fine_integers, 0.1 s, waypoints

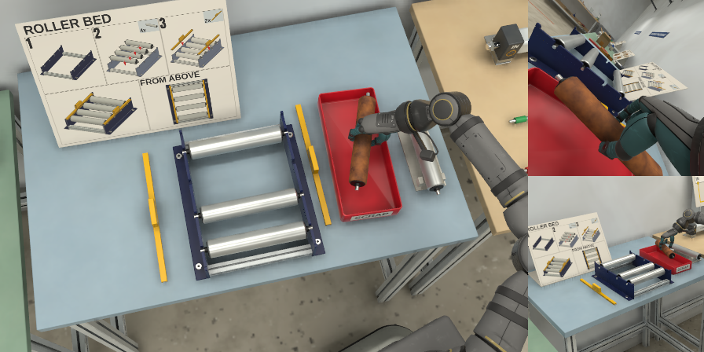R 566 -125 80, 12 15 -98, 60 78 20, 20, tips 13 17 104, 12 61 105, 5 38 52. Camera 167 343 1284, 33 -19 -93, -48 -88 1
56646,-12539,7997,9893,28973,2836,2003,1253,1679,10447,1237,6097,10479,523,3786,5227

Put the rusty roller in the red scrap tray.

56599,-12431,6450,10133,28862,2826,478,1387,3597,9960,1490,4349,10009,523,3737,5293
